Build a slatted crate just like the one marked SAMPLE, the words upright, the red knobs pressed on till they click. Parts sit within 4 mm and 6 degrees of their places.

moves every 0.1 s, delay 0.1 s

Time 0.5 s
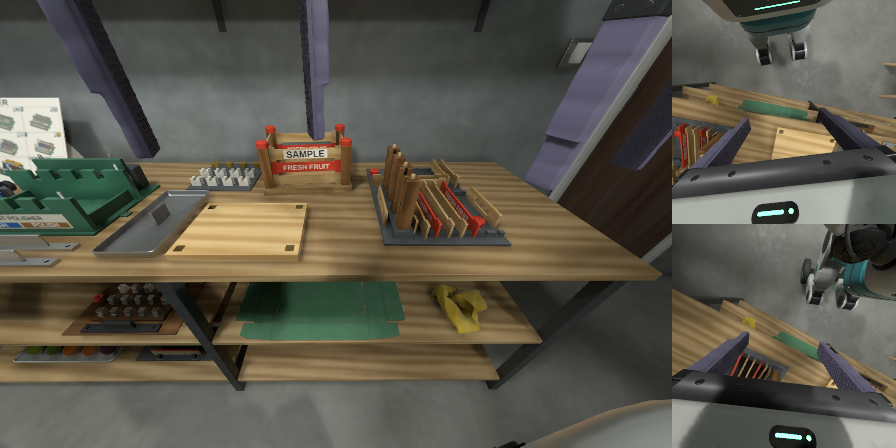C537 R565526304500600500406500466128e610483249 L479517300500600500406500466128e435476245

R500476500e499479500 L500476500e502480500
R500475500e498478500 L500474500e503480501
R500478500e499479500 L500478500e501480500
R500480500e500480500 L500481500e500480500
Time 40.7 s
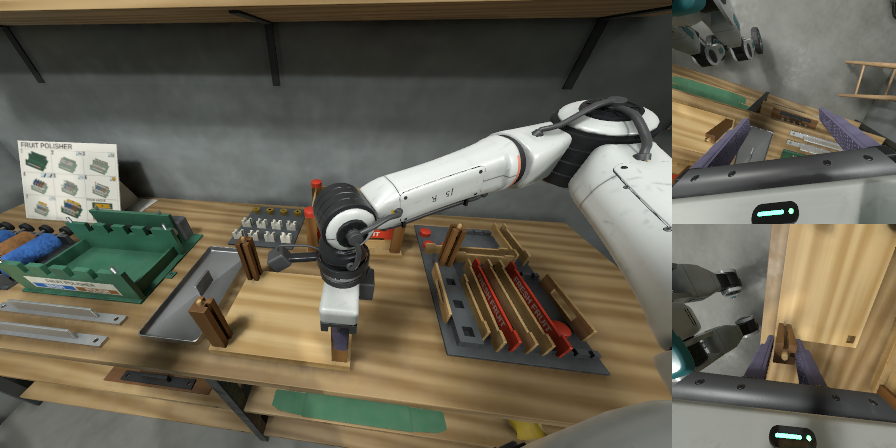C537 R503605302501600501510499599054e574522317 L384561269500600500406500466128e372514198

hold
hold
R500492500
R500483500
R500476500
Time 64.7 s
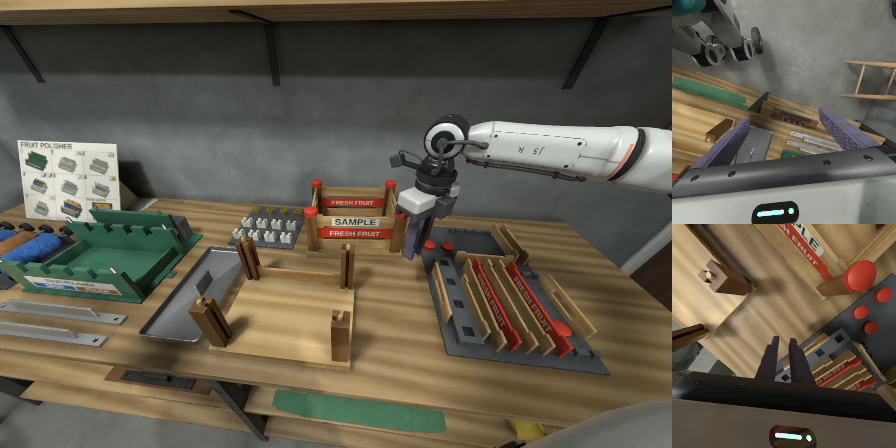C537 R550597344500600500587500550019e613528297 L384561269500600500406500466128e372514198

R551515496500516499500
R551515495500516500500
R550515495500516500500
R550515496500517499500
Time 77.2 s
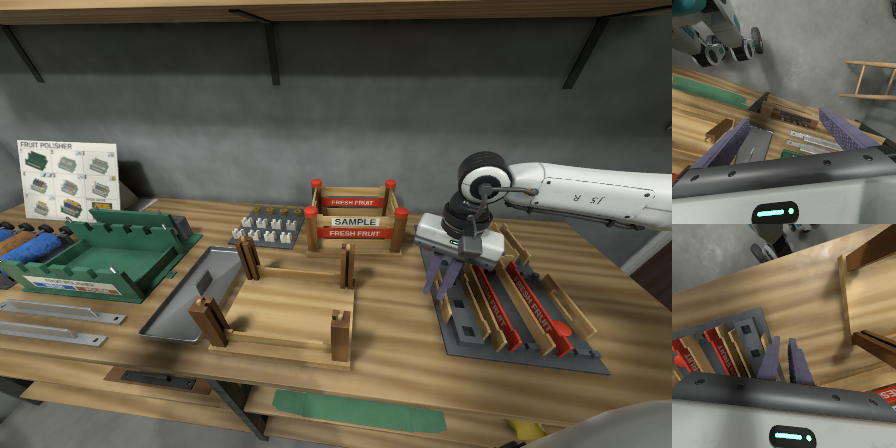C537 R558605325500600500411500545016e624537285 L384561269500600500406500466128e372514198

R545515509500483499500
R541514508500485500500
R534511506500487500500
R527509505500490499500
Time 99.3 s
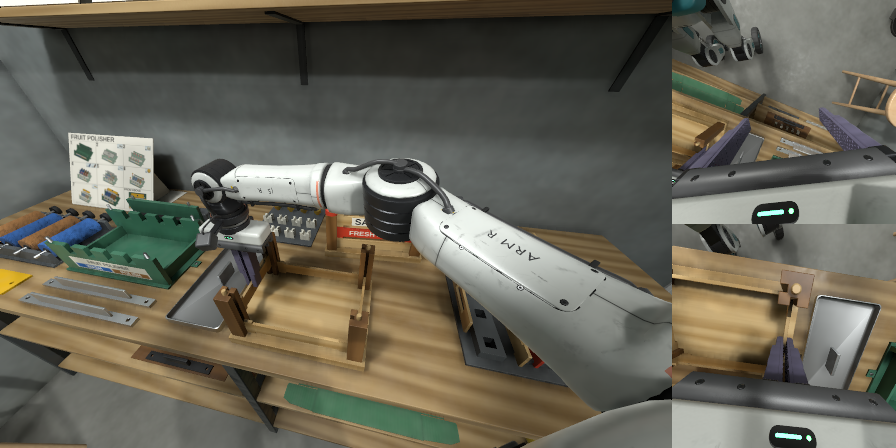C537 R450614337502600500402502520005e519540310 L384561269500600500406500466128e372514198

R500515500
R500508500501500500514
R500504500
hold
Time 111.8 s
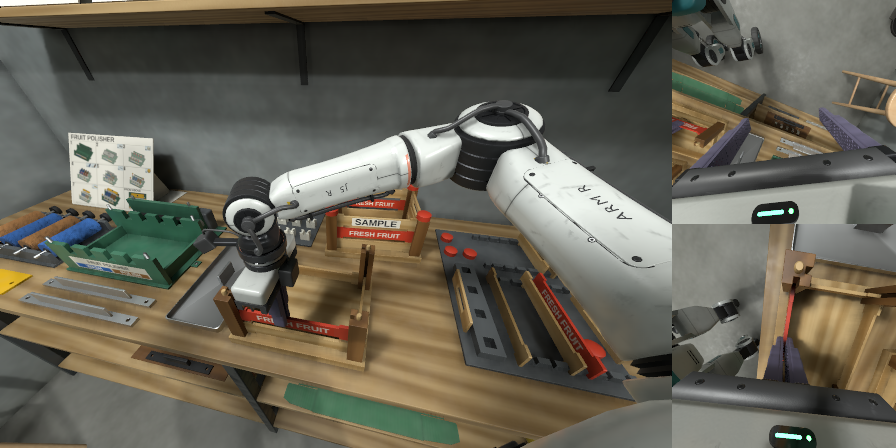C537 R473609310500600500520500598005e546524318 L384561269500600500406500466128e372514198

hold
R501501501
hold
hold
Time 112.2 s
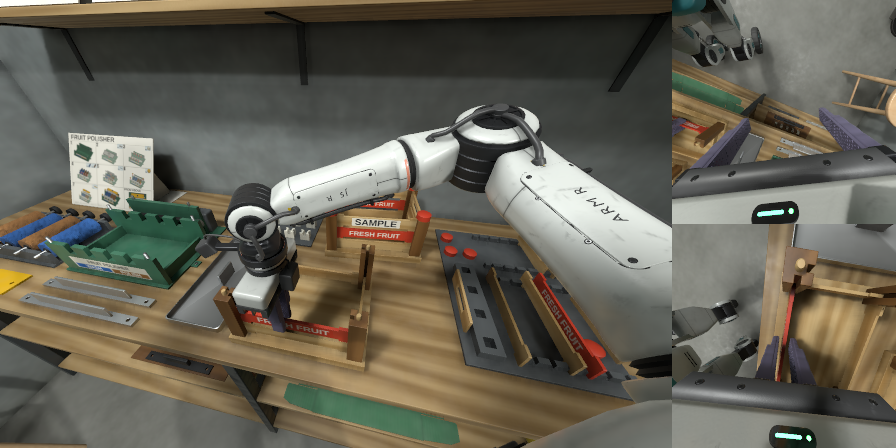C537 R473609311500600501520499598019e546524318 L384561269500600500406500466128e372514198

hold
hold
R500491500
R500482500
R504476501500502500500
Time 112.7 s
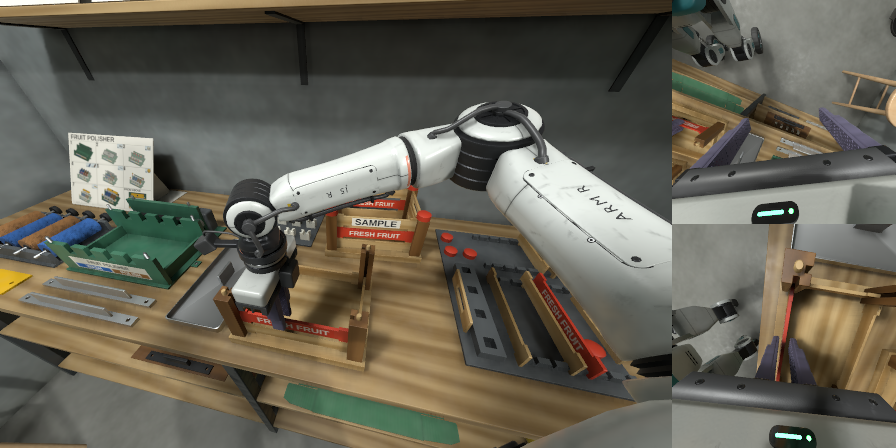C537 R473605311500600501520499598019e546522318 L384561269500600500406500466128e372514198

R511475502499503500500
R527485507499508500500e528487499
R543498511500513500500e543493500
R551505512500514500500e550500499
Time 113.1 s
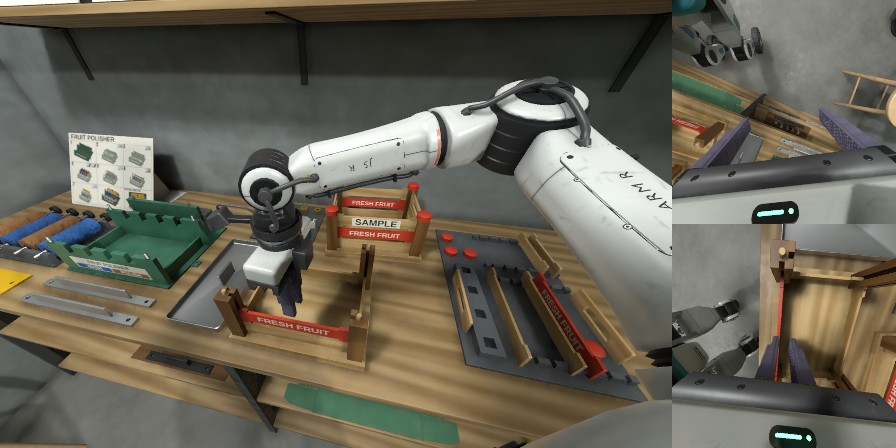C537 R485599314499600500532500595019e559518317 L384561269500600500406500466128e372514198

R551506513500514500500
R551506513499515499500
R551505513499515499500
R552505513500515499500
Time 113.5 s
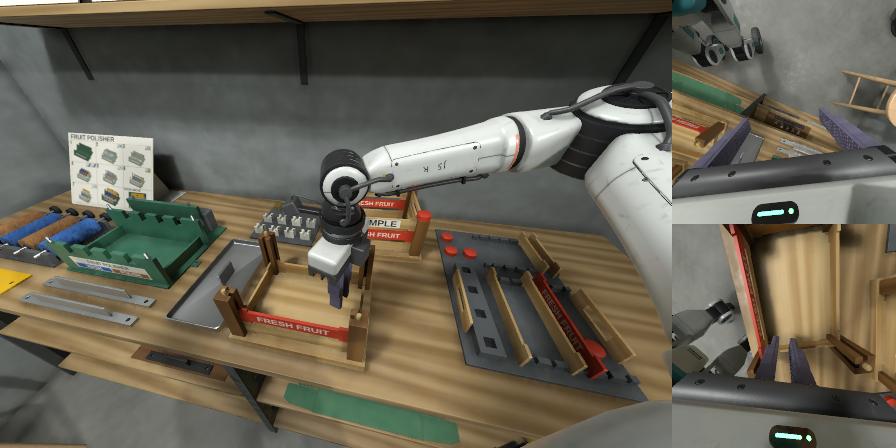C537 R507601319499600500552501585019e582520314 L384561269500600500406500466128e372514198

R552505513500515499500
R551506513500515499500e543507480
R551506513500514499500e542508477
R551505513500514499500e540513475
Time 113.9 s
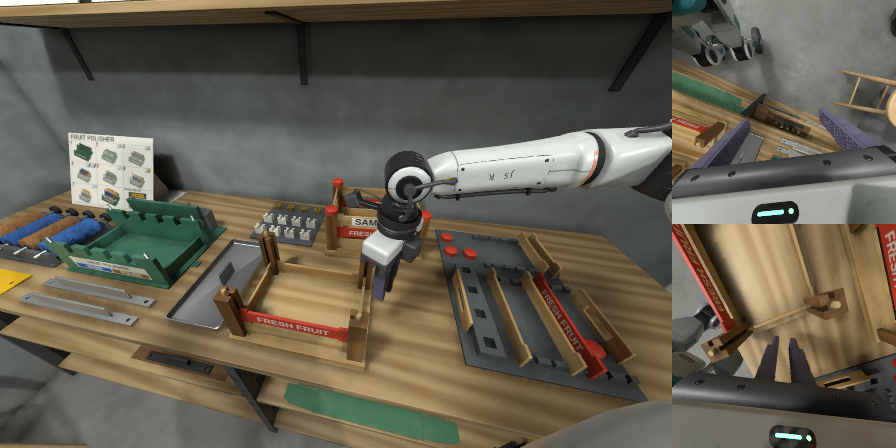C537 R530604325499600500570500571019e602524305 L384561269500600500406500466128e372514198

R551505511500515499500e538513472
R552505509500515499500
R552505506500515499500
R553506503500515499500
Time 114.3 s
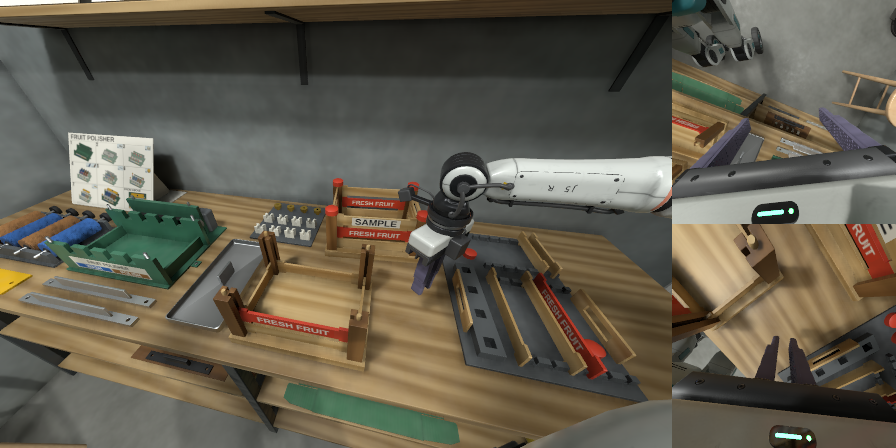C537 R553606329499600500585501553019e619531291 L384561269500600500406500466128e372514198

R553505500500514500500
R553505499500514499500
R552505498500515499500
R552505498499515499500
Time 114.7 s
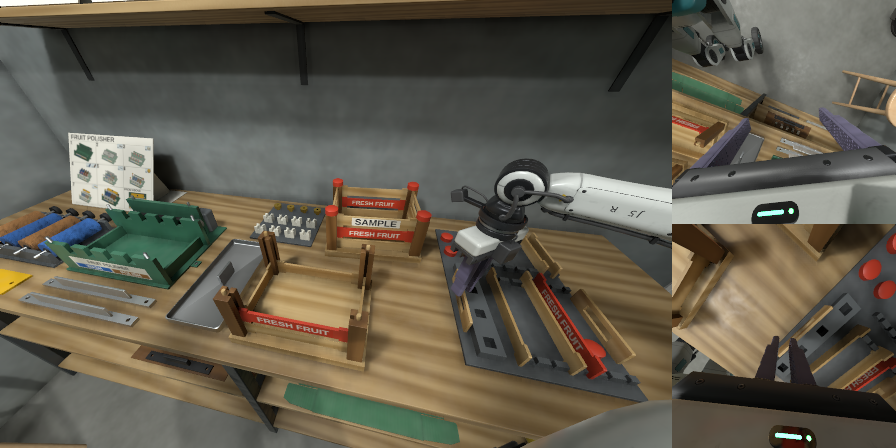C537 R577608329499600500594501533019e629541274 L384561269500600500406500466128e372514198

R553505498500515499500
R553506498500515499500e509518468
R553506498500515499500e506518472
R552505498500514499500e504514476
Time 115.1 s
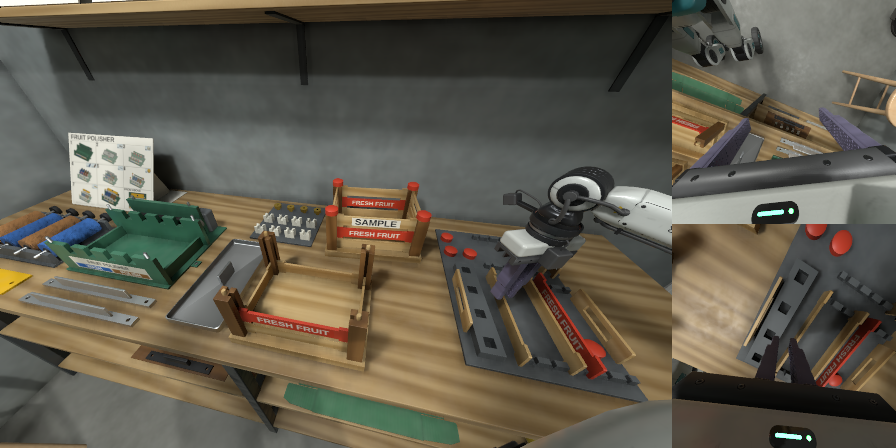C537 R601611328499600500600501510019e634549260 L384561269500600500406500466128e372514198

R552505498499514499500e502511482
R551505498499514499500
R547505498500513499500
R539504498500511499500
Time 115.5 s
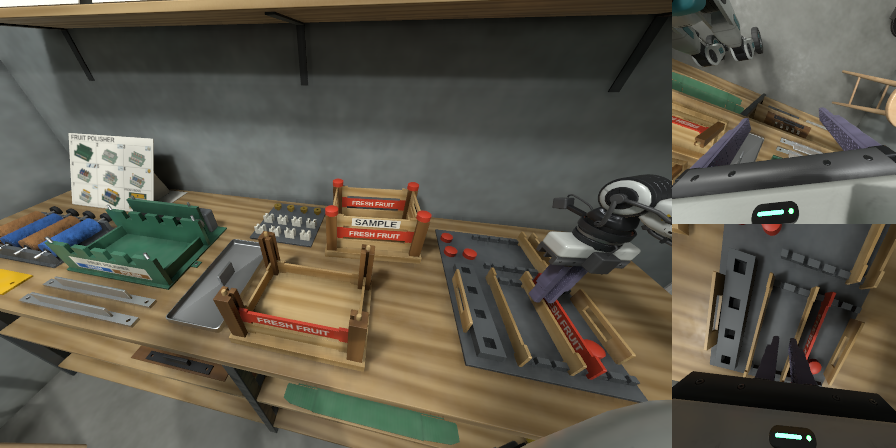C537 R623614326499600499599501489019e634553253 L384561269500600500406500466128e372514198

R531502500500509499500
R521502500500506499500
R513501500500503499500
R506500500
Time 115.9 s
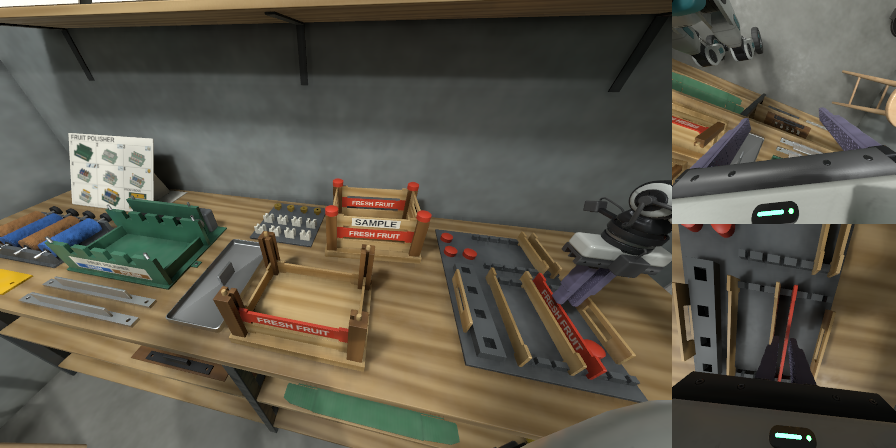C537 R633614326499600499598501479019e634552252 L384561269500600500406500466128e372514198

hold
hold
R500500500
hold
R500503501501501499500
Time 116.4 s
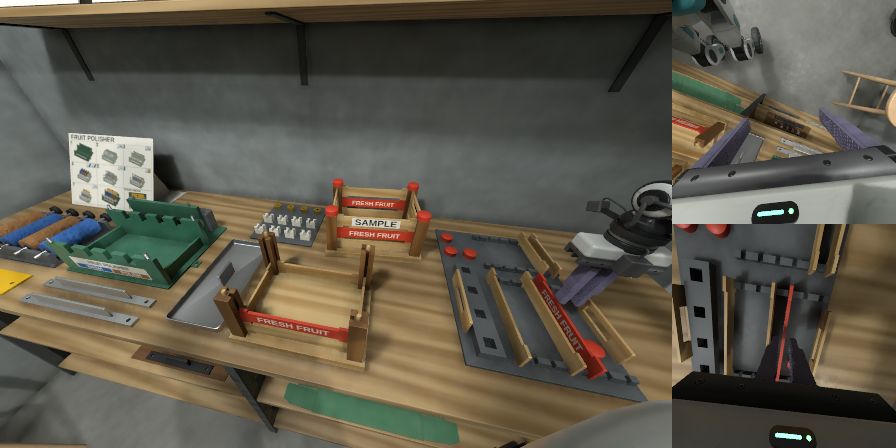C537 R633614326499600499598500479019e635552252 L384561269500600500406500466128e372514198

R500509502
R499514502e500502499
R499517501e499505502
R500515501e499504500
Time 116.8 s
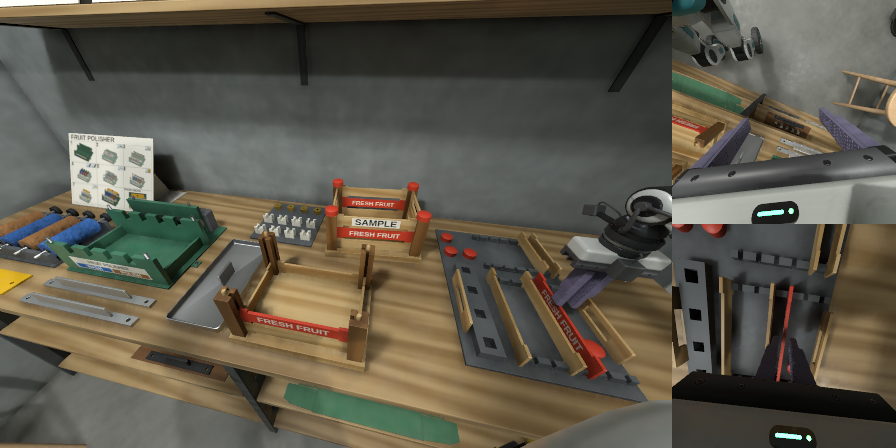C537 R633619327500600500598500478019e634553252 L384561269500600500406500466128e372514198

R500510501e500500499
R500506500
hold
hold
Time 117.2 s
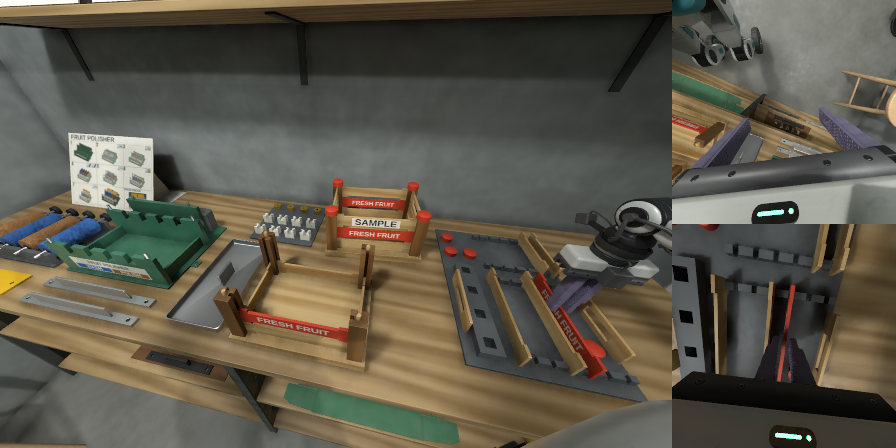C537 R633623327500600500598500478019e634553252 L384561269500600500406500466128e372514198

R500500500500500500481
hold
hold
hold
hold
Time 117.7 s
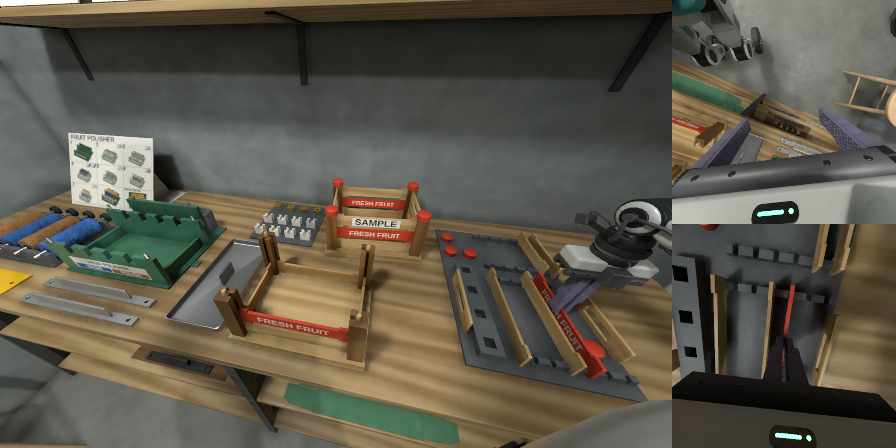C537 R633623327500600500598500478005e634553252 L384561269500600500406500466128e372514198

hold
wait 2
R500493500
R500484500
R499476500500500500500
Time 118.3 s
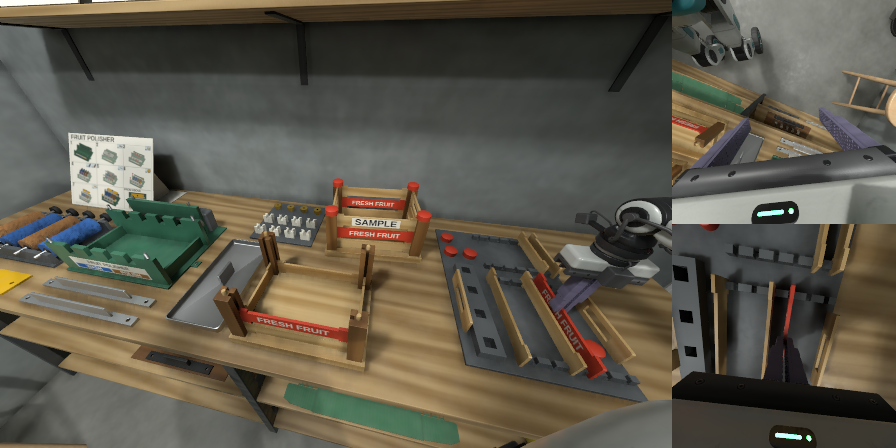C537 R633621327500600500598500478005e634553251 L384561269500600500406500466128e372514198

R495472500500498500500
R481472503500494500500
R465473506499490500500
R455478509499487499500e498493519
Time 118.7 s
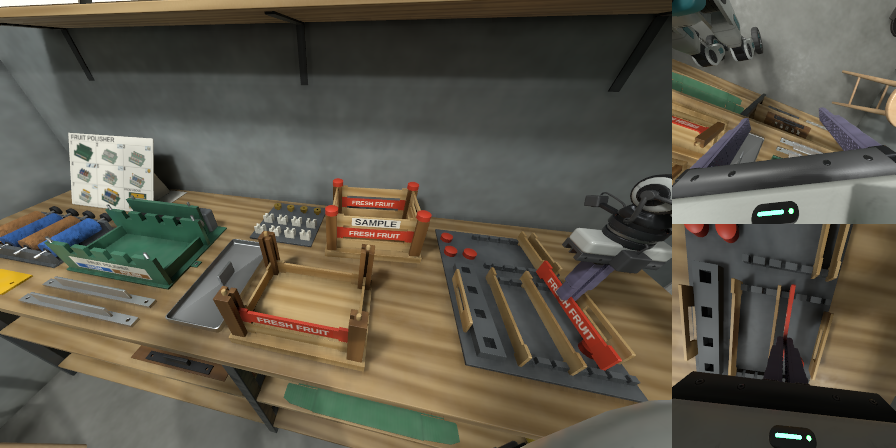C537 R627609328500600501599500484005e634551254 L384561269500600500406500466128e372514198

R451484510500485500500e497492522
R449486509500485501500e496487524
R449486509499485501500e495485525
R449486509500484501500
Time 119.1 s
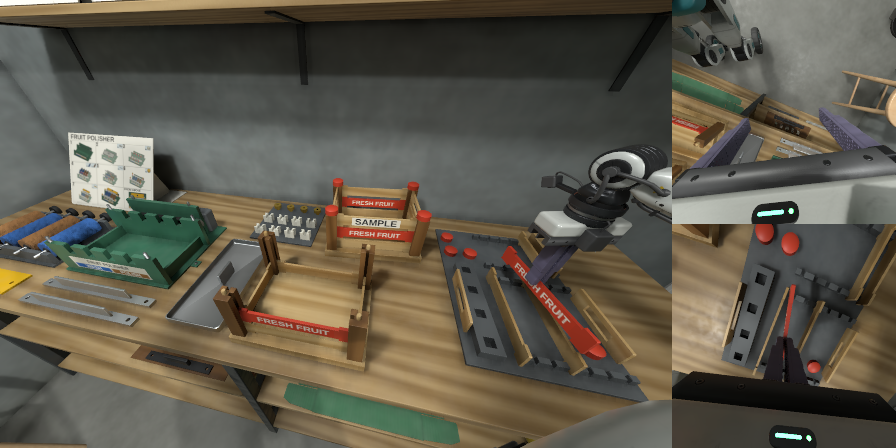C537 R606601332501600500600499507005e633545265 L384561269500600500406500466128e372514198

R449487510500485501500
R449487510500485501500
R449486510500484501500
R449486509500485500500
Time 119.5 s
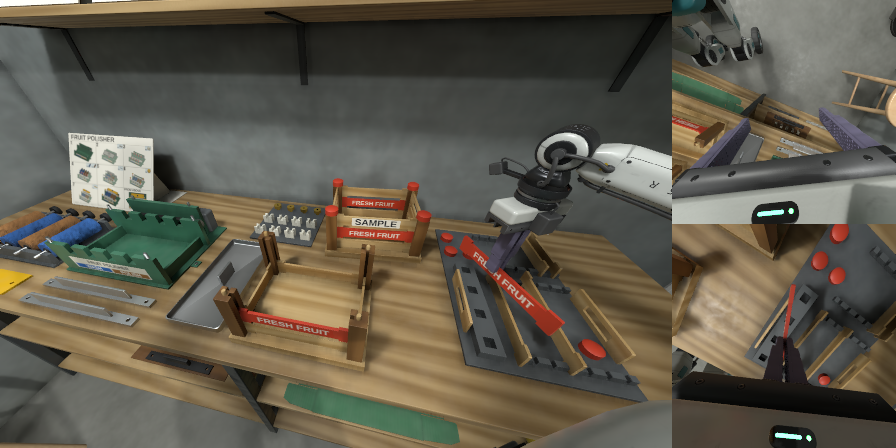C537 R583595336501600500595499531005e627537279 L384561269500600500406500466128e372514198

R449486509500485500500
R449486510500485501500e474476532
R449486510500485501500e471475530
R449485509500485501500
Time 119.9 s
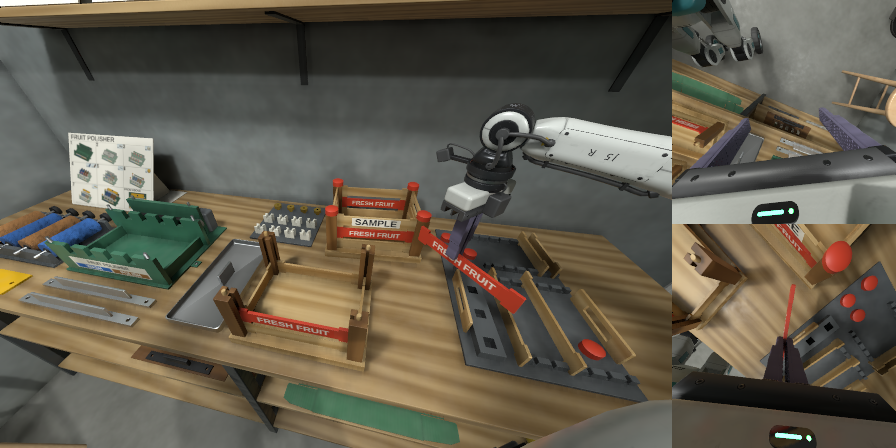C537 R560589340501600500585499552005e615526294 L384561269500600500406500466128e372514198

R449486509500485501500
R449487510500485501500
R449488510500484501500
R449489510501484500500
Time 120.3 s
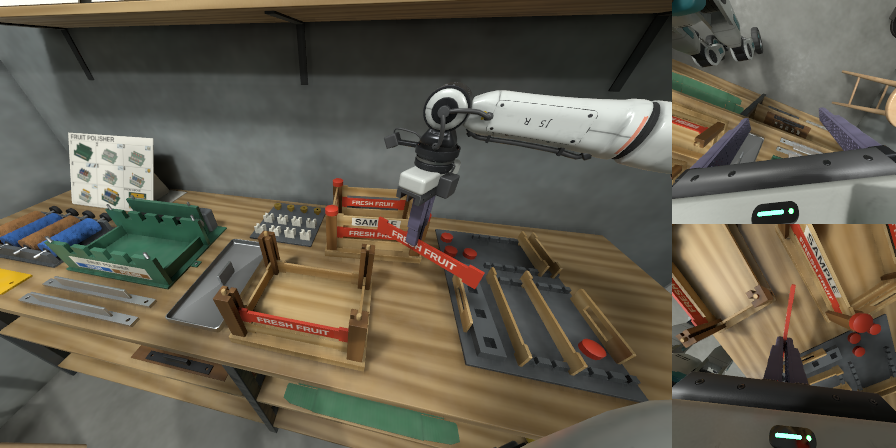C537 R537582345501600500571500571005e598519306 L384561269500600500406500466128e372514198

R448491509501485500500
R448494509500485501500e454490516
R448496510500484501500
R448497511501484501500
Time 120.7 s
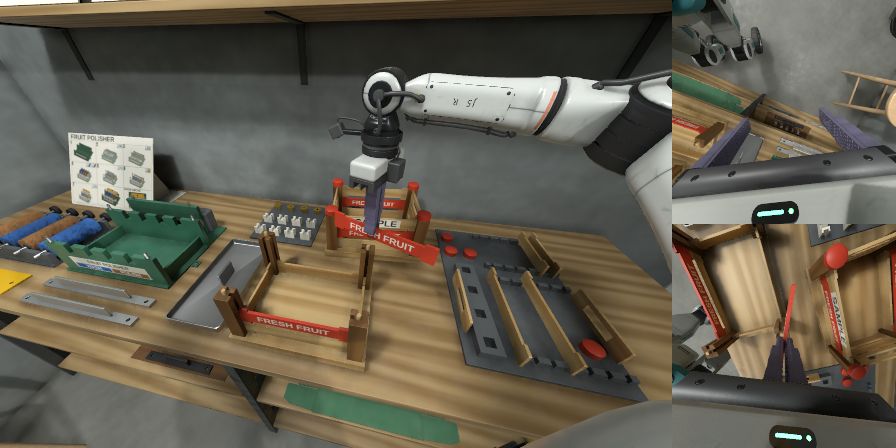C537 R514579349501600499552500586005e577515314 L384561269500600500406500466128e372514198

R448497510501484501500
R449498510501485500500
R453499509501486500500
R464505507501489501500
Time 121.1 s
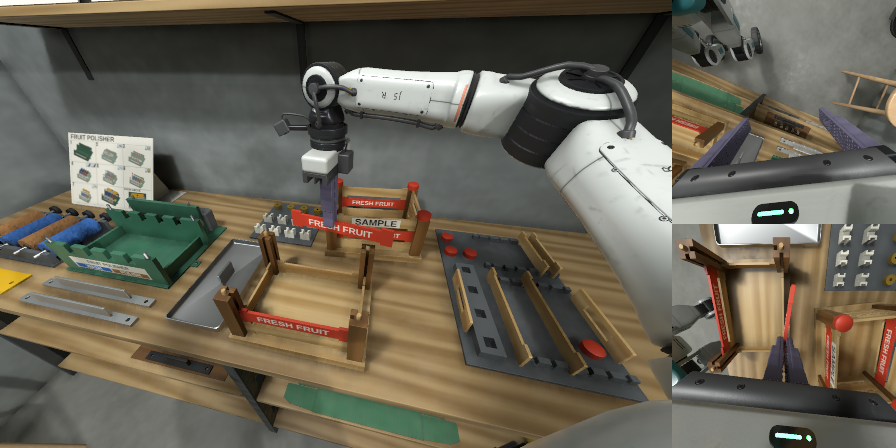C537 R491578353501600500530500595005e553516317 L384561269500600500406500466128e372514198

R476511505501493501500
R488512504501496501500
R496510502
R500506501500500500500
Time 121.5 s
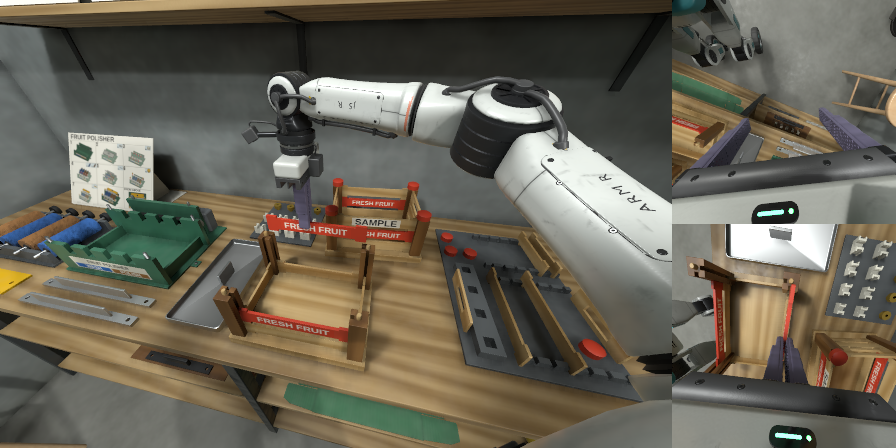C537 R482582355500600500520499598005e547519317 L384561269500600500406500466128e372514198

hold
hold
hold
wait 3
R500504499
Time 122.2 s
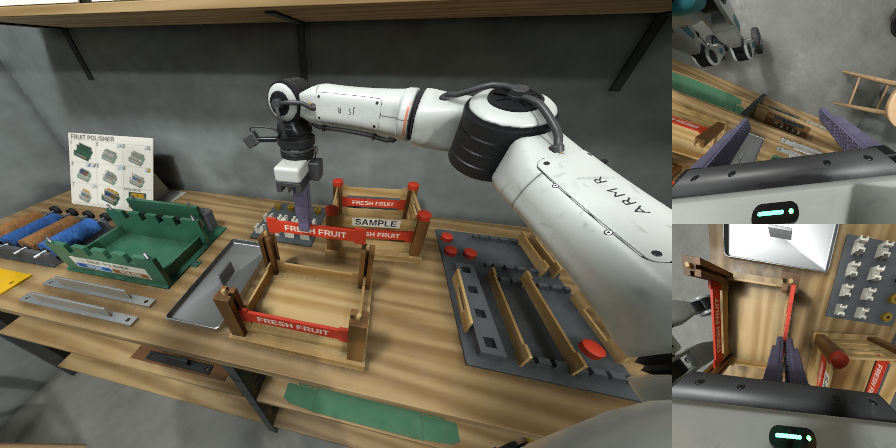C537 R482583355500600500520500598005e546520317 L384561269500600500406500466128e372514198

R499509498500499501500
R499510498
R500507499
R500504500
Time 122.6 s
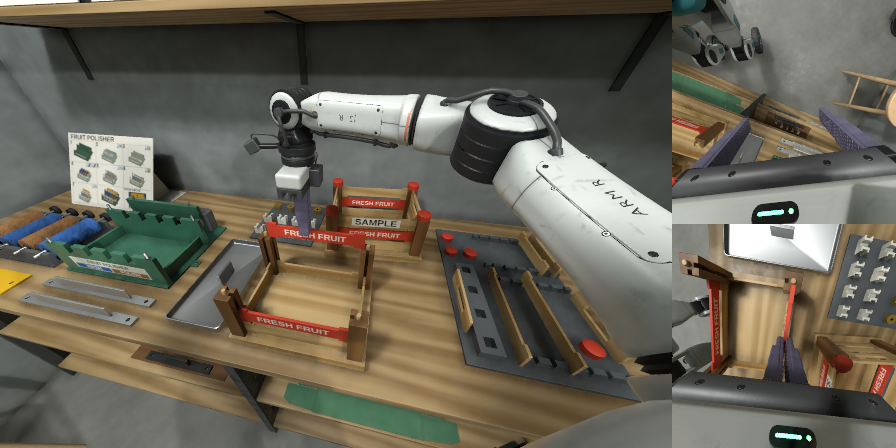C537 R482587354500600500519500598005e548521318 L384561269500600500406500466128e372514198

hold
hold
hold
R500509500
R500520500
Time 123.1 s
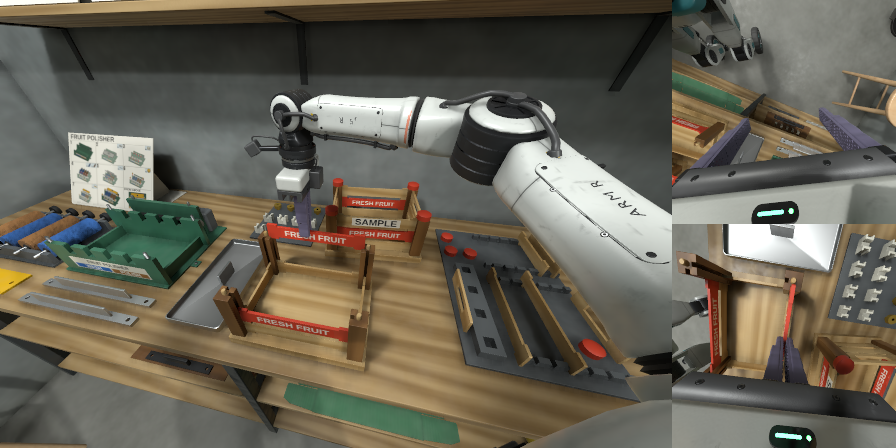C537 R481588354499600500519500598005e548522318 L384561269500600500406500466128e372514198

R501530500
R500535500
R500533500
R500527500
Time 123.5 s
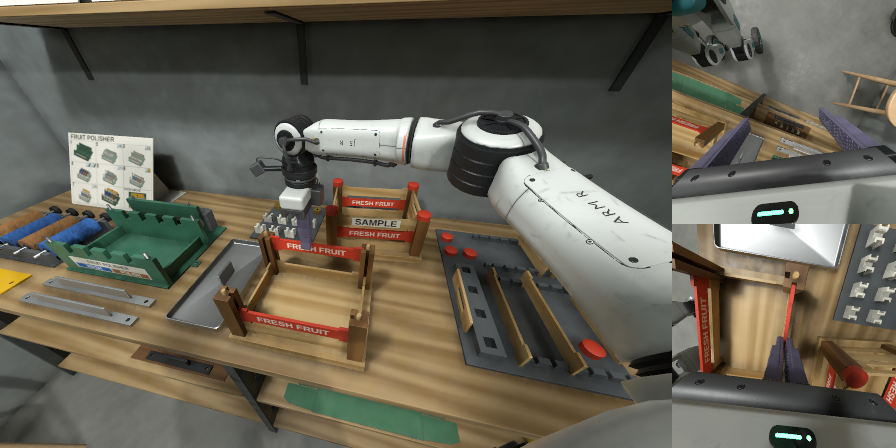C537 R482601354500600500519500598005e548529319 L384561269500600500406500466128e372514198

R500519500
R500512500500500500514
R500505500
hold
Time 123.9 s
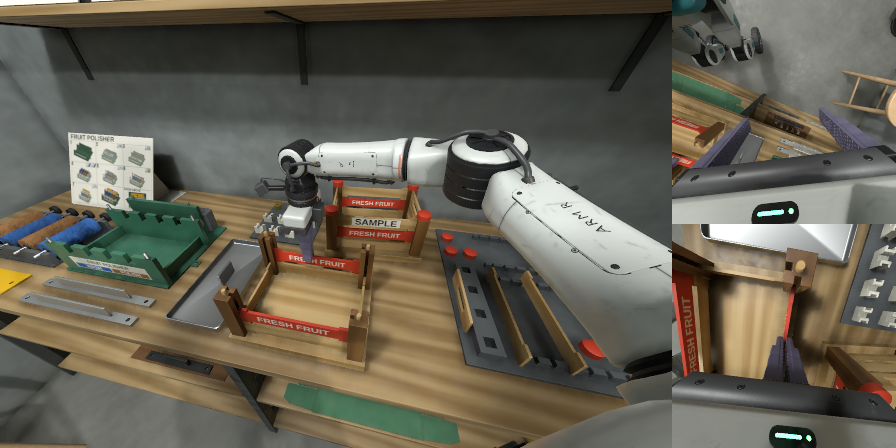C537 R482609354500600500519500598005e548532320 L384561269500600500406500466128e372514198

hold
hold
hold
hold
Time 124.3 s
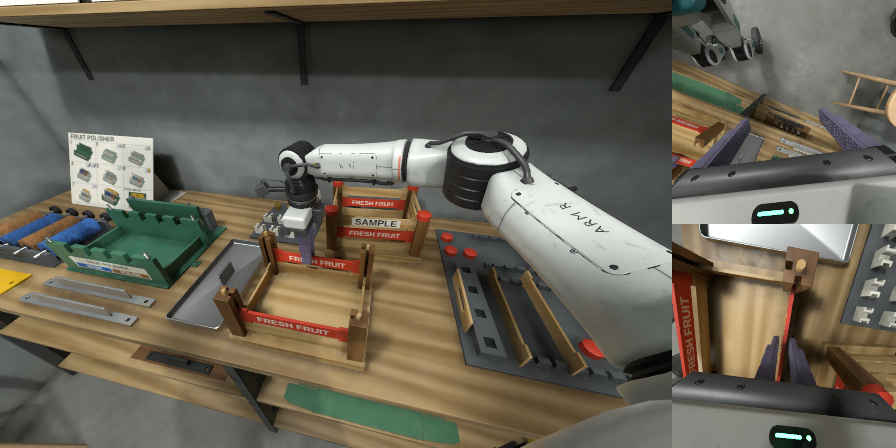C537 R482609354500600500519500598019e548532320 L384561269500600500406500466128e372514198

hold
R500491500
R500482500e501487498
R504474499500499500500
R511470497500496500500
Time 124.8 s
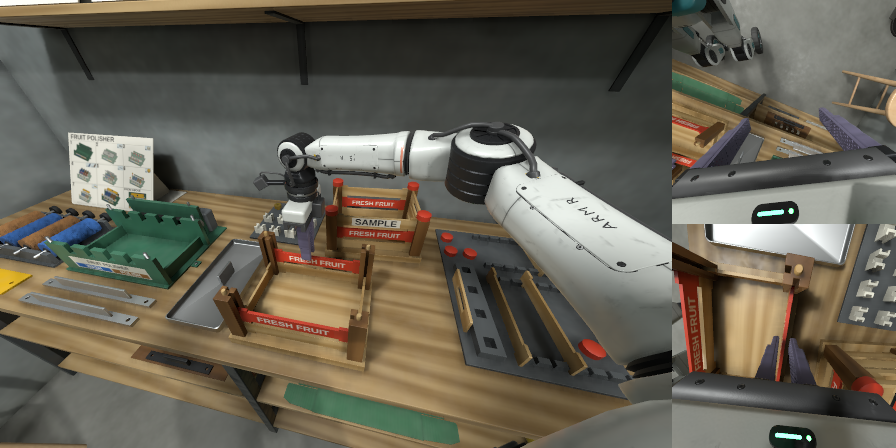C537 R482602354500600500519500598019e549527319 L384561269500600500406500466128e372514198

R527473493500490500500
R542479489500485500500
R549482487499482500500
R550482486499481499500
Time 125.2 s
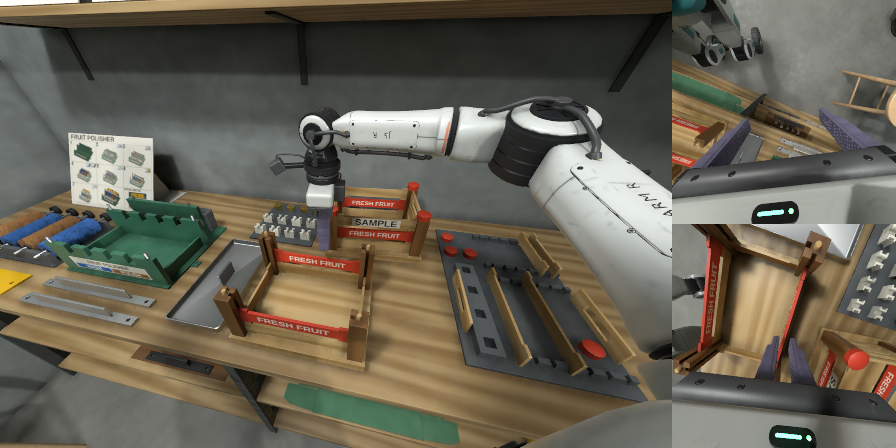C537 R498592350499600501498499600019e567522318 L384561269500600500406500466128e372514198

R550484486499482499500
R551487486499482499500
R552494486499481499500
R551502486499481499500
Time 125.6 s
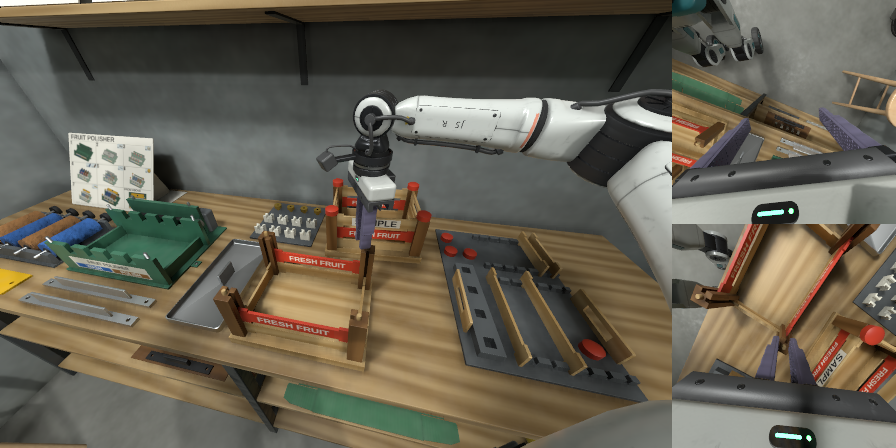C537 R521586344499600501470499596019e589522312 L384561269500600500406500466128e372514198

R550510487499481500500e544510478
R550516487499482500500e543512475
R550518486499482499500
R550519486500482499500
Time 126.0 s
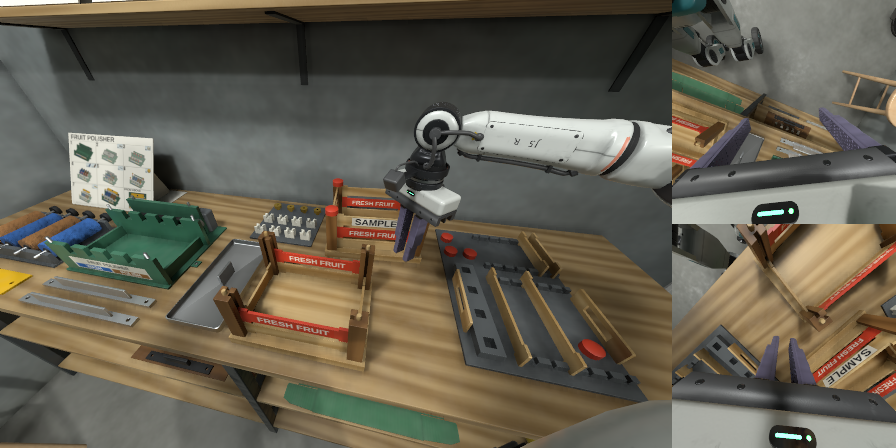C537 R543592338499600500445499583019e609528301 L384561269500600500406500466128e372514198

R549520487500482499500
R549519487499482499500
R549519486499482499500
R549519486500482499500
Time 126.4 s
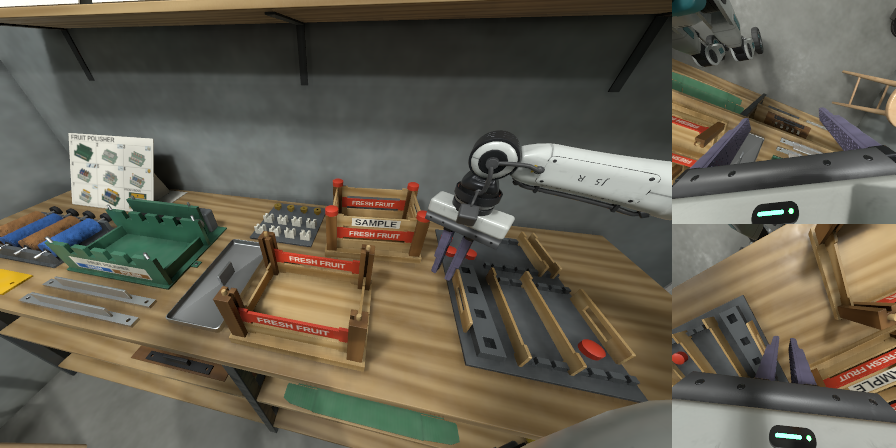C537 R565601332499600500424499565019e624536284 L384561269500600500406500466128e372514198

R549519487500482499500
R549519487499482499500
R547518487500483499500
R544517488500484499500e511513463
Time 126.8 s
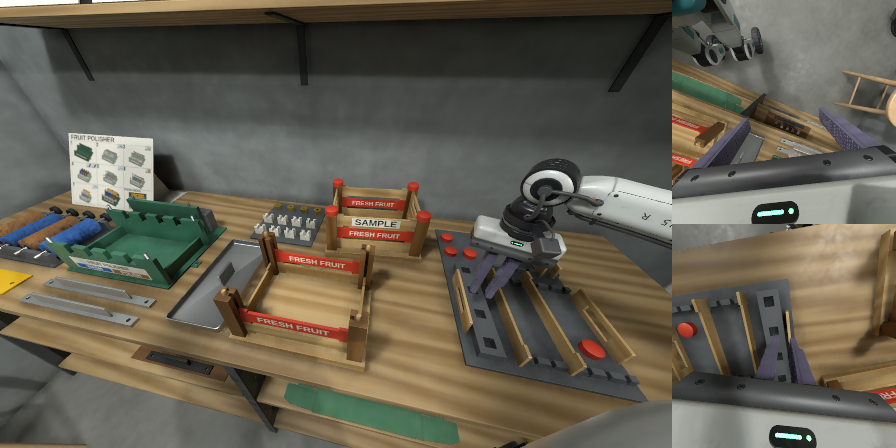C537 R586609326499600500409499542019e632543266 L384561269500600500406500466128e372514198

R537514490500486499500e507511471
R529511493500489500500e504509478
R520508495500492500500
R512505497500496499500
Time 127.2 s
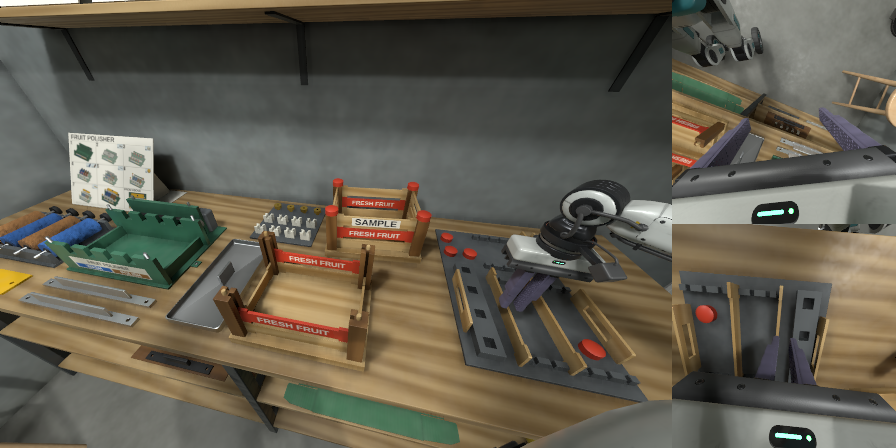C537 R600614322499600500403499525019e635547255 L384561269500600500406500466128e372514198

R505502499500498499500
R501500500
hold
hold
R501506500
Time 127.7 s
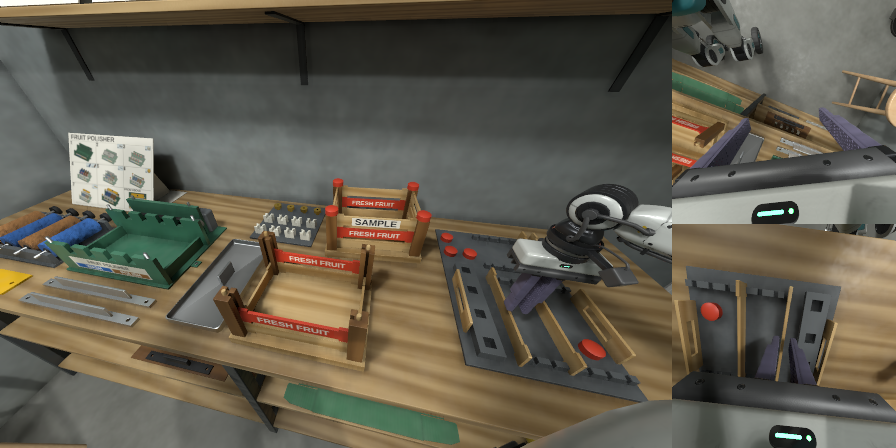C537 R601615322500600500403500524019e635547255 L384561269500600500406500466128e372514198

R502513500500500499500
R502517500
R501518500
R500514501500500500500
